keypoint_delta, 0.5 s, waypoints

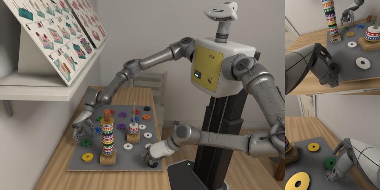R -266 667 819, 26 94 -23, -76 5 -64, 41, tips 13 12 130, 16 90 131, 7 47 80, -11 43 71. L 82 666 695, -6 94 34, 96 -4 28, 39, tips 13 -13 128, 16 -89 129, 7 -47 80, -11 -44 71. Base. Camera 1569, 2 44 90, 100 -5 0

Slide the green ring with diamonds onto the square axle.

R499523500493502493506500503t501506494i500493494m500500499r500500500 L500500500504500501495500498t500501500i500500500m500500500r500500500 B500500500
